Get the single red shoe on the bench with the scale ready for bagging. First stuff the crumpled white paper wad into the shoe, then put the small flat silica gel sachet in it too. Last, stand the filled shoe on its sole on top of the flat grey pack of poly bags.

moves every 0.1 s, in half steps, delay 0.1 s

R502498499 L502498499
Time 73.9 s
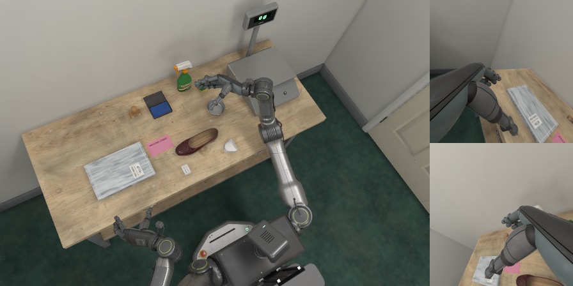C566 R522799430418534454455510589114t518487647i525624648m505625649r485625645l467623622e607858419 L453845311479560577596496529115t518513647i525376648m505376649r485375645l467377622e477808194

R502494499 L502494499
R502486499e500490500 L502486499e501486502
R504474499e500480500 L502474499e501474504
R504462499e500466500 L502462499e499460504
R504452499e500456500 L502452499e503450503
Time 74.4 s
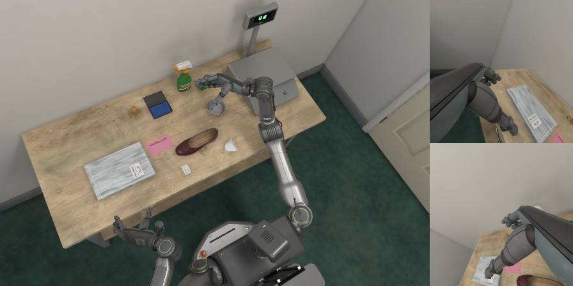C566 R522796430418534454455510589114t518487647i525624648m505625649r485625645l467623622e607854419 L453842311479560577596496529115t518513647i525376648m505376649r485375645l467377622e478805194

R504442499e499444498 L502440499e508444502
R502440499e499444498 L502438499e508444502
R502440499e499444498 L503440497e506444502
R502446499e498450499 L502446499e501446502
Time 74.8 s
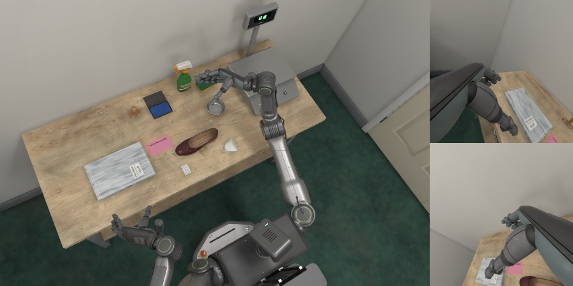C566 R522786430418534454455510589114t518487647i525624648m505625649r485625645l467623622e607844419 L453832311479560577596496529115t518513647i525376648m505376649r485375645l467377622e479795194

R502448499e500452500 L502448499e501446502
R504448499e500452500 L502448499e501446502
R504450499e500454500 L502450499e499448504
R504448499e500454500 L502448499e501448504
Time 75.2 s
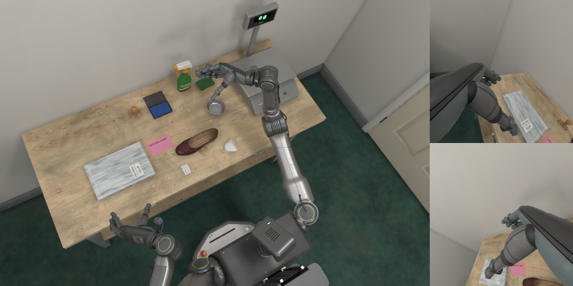C566 R521778430418534454455510589114t518487647i525624648m505625649r485625645l467623622e607837419 L453824311479560577596496529115t518513647i525376648m505376649r485375645l467377622e479788194

R502452499e500456500 L502452499e499448504
R502450499e500454500 L502450499e501448504
R502450499e500454500 L502450499e501448502
R504450499e500454500 L502448499e503448503
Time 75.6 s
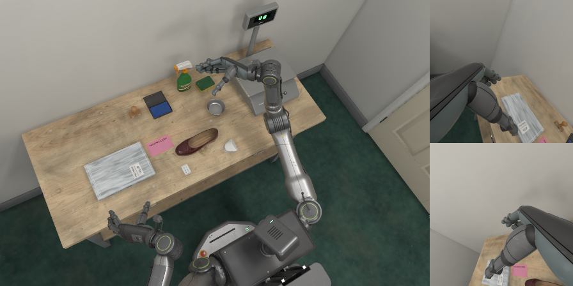C566 R522769430418534454455510589114t518487647i525624648m505625649r485625645l467623622e607828419 L453815311479560577596496529115t518513647i525376648m505376649r485375645l467377622e479780194

R504450499e500454500 L503450497e501448502
R504450499e500454500 L503450497e501448502
R504450499e500454500 L502450499e501448504
R502452499e500456500 L502450499e501448504
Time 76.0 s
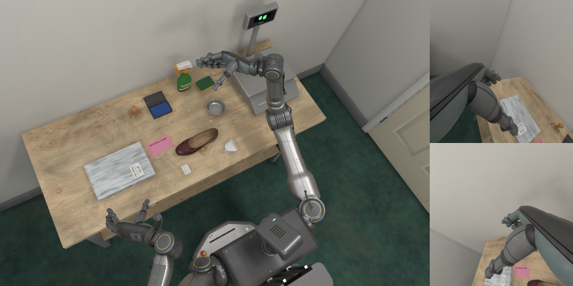C566 R522760431418534454455510589114t518487647i525624648m505625649r485625645l467623622e607819419 L453806311479560577596496529115t518513647i525376648m505376649r485375645l467377622e479771194

R502450499e500454500 L502450499e501448504
R503454497e499458502 L502454499e497450503
R505462497e501466502 L502464499e492452506
R504476499 L502476499e492466506
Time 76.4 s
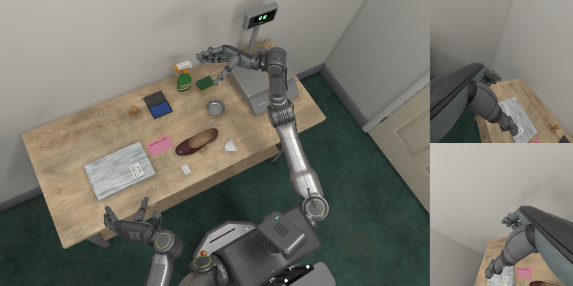C566 R522750430418534454455510589114t518487647i525624648m505625649r485625645l467623622e607809419 L453797311479560577596496529115t518513647i525376648m505376649r485375645l467377622e478760194

hold
hold
hold
hold
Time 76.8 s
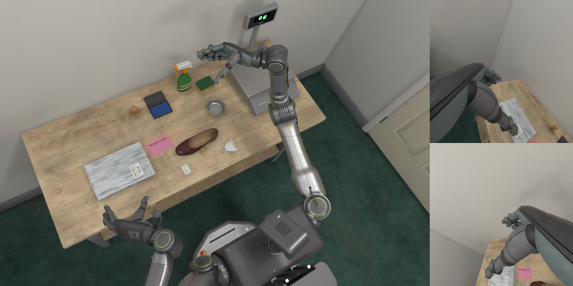C566 R522749431418534455455510589114t518487647i525624648m505625649r485625645l467623622e607808419 L453795311479560577596496529115t518513647i525376648m505376649r485375645l467377622e477759194

L505496497
hold
L502496499
R504490499e500494500 L502488499e501488504
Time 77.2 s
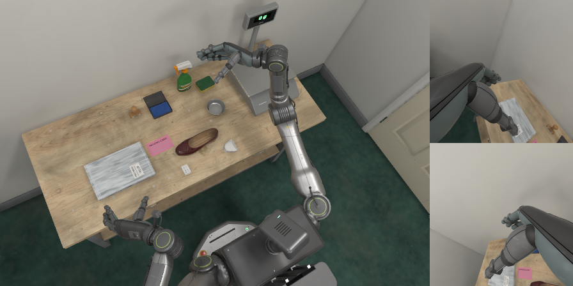C566 R522749430418534454455510589114t518487647i525624648m505625649r485625645l467623622e607808419 L453795311479560577596496529115t518513647i525376648m505376649r485375645l467377622e478758194

R502478499e498482499 L502478499e501476504
R503464497e498468499 L503464497e501462504
R505454497e498458499 L503454497e501452502
R505444497e498448499 L503442497e506446502
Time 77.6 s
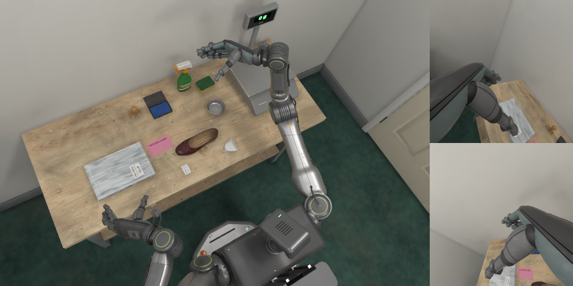C566 R521745430418534454455510589114t518487647i525624648m505625649r485625645l467623622e607805419 L453791311479560577596496529115t518513647i525376648m505376649r485375645l467377622e478755194

R504436499e497440497 L502436499e512442501
R504440499e497442497 L504440499e510444503
R504448499e498452499 L502448499e503446503
R504452499e500456500 L502452499e499448504
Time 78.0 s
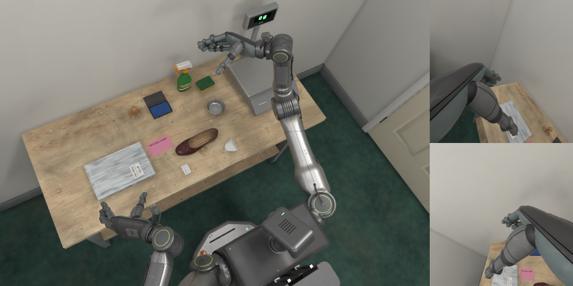C566 R522733430418534454455510589114t518487647i525624648m505625649r485625645l467623622e607792419 L453779311479560577596496529115t518513647i525376648m505376649r485375645l467377622e479744194

R502452499e498454499 L502450499e501448504
R502452499e498454499 L502450499e501448504
R505450497e498454499 L505448497e503448503
R504450499e500454500 L505450497e501448504
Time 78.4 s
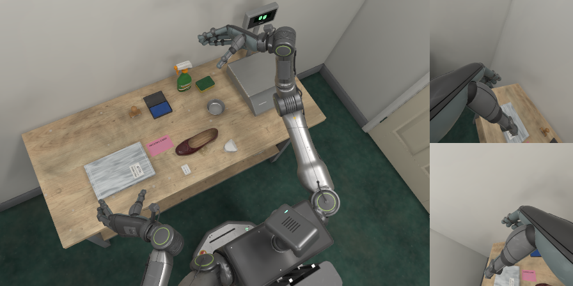C566 R521724430418534454455510589114t518487647i525624648m505625649r485625645l467623622e607784419 L453770311479560577596496529115t518513647i525376648m505376649r485375645l467377622e479735194

R504448499e500452500 L503450497e501446504
R504448499e498452499 L502450499e501446504
R502448499e498452499 L502448499e501446504
R504450499e500454500 L502448499e501446504
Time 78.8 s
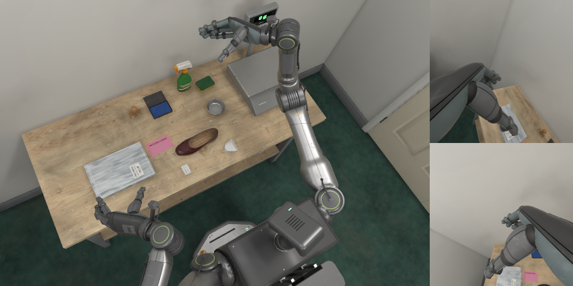C566 R521715431418534454455510589114t518487647i525624648m505625649r485625645l467623622e607775419 L453762311479560577596496529115t518513647i525376648m505376649r485375645l467377622e479726194

R505448497e498452499 L502448499e501446504
R505450497e500454500 L502450499e501446504
R504448499e498452499 L504448499e503446505
R504450499e498454499 L505448497e501446504
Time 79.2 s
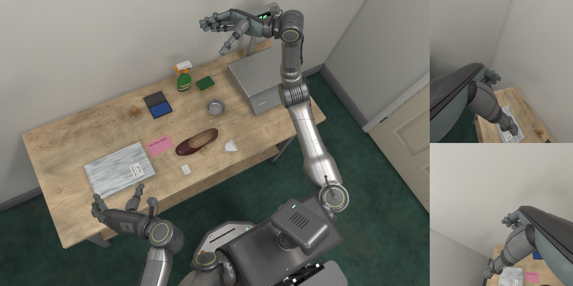C566 R522708430418534454455510589114t518487647i525624648m505625649r485625645l467623622e607768419 L453754311479560577596496529115t518513647i525376648m505376649r485375645l467377622e479720194

R504452499e499456502 L505452497e499448504
R505460497e499464502 L503460497e492450506
R502472499e499474502 L502470499e492460506
R502484499
